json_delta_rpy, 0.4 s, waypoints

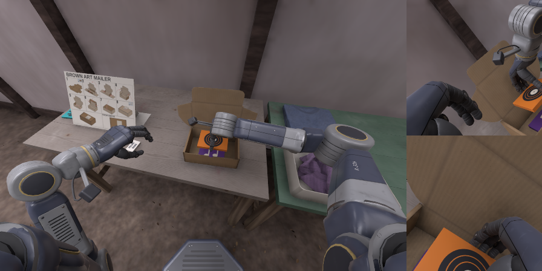R 555 -47 124, 8 9 -99, 98 -16 6, 95, tips 17 -25 117, 23 85 126, 4 84 127, -13 84 121, -28 111 98. L 401 191 254, 47 -33 -82, -67 47 -57, 34, tips 14 -22 124, 23 -71 126, 7 -71 126, -10 -40 66, -22 -39 60. Base. Head 0 48. Camera 112 0 625, 67 0 -75, 0 -100 0

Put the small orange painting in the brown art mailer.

{"right": {"position": {"x": 10.9, "y": -0.6, "z": -44.7}, "grip": 0.84, "thumb": {"thumb_x": -2.6, "thumb_y": 5.9, "thumb_z": 2.4}, "index": {"index_x": -0.5, "index_y": -7.6, "index_z": -0.3}, "middle": {"middle_x": 0.4, "middle_y": -7.3, "middle_z": -0.7}, "ring": {"ring_x": 0.0, "ring_y": -4.3, "ring_z": -0.4}, "little": {"little_x": 0.1, "little_y": 0.1, "little_z": 0.0}}, "left": {"position": {"x": 0.1, "y": 0.1, "z": -0.1}, "rotation": {"roll": 0.1, "pitch": 0.0, "yaw": 0.0}, "thumb": {"thumb_x": 0.1, "thumb_y": -0.1, "thumb_z": 0.0}, "index": {"index_x": 0.0, "index_y": 0.1, "index_z": 0.0}, "middle": {"middle_x": 0.0, "middle_y": 0.1, "middle_z": 0.0}, "ring": {"ring_x": 0.0, "ring_y": -0.5, "ring_z": 0.2}, "little": {"little_x": 0.2, "little_y": 0.0, "little_z": 0.1}}, "head": {"pan": -0.1, "tilt": 0.0}}
